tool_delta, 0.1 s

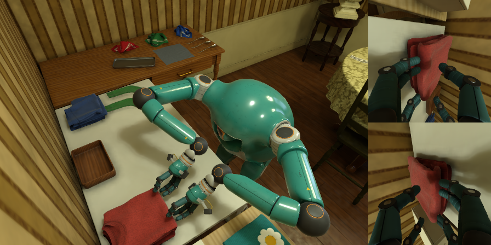R -101 867 487, -66 58 -49, 49 82 31, 37, tips 0 -27 145, 12 26 147, -12 27 147. L -43 866 388, -73 57 -37, -49 -82 -29, 36, tips 0 27 145, 12 -26 146, -12 -26 146. Base. Camera 958, 0 71 71, 100 1 0

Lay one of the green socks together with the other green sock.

R498501481494500500501t500500500i500500500m500500500 L499500481507500499501t500500500i500500500m500500500 B500500500
